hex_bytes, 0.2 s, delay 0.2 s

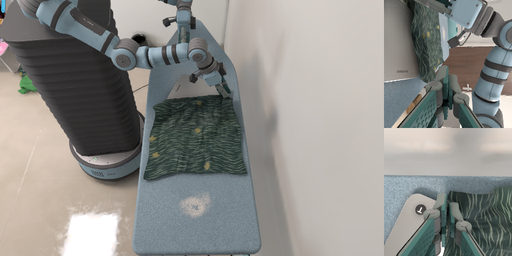R 129 799 720, 46 89 1, 2 0 -100, 2. L -28 705 866, 0 22 -98, -4 -98 -22, 0. Camera 1735, 0 82 57, 100 -1 0

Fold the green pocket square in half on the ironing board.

86080A8597C2846840F4D800800800800800800FFF
